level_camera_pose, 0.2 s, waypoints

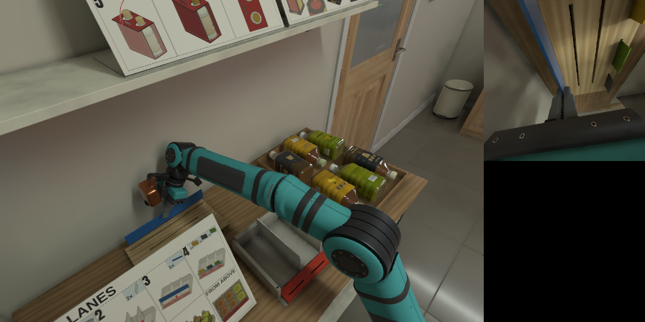R -312 674 567, -40 86 -32, 67 4 -75, 2. Camera 769, -4 63 78, 100 7 0
R422668392460586468567504425002

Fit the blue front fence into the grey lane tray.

R435658390460586468566503425000
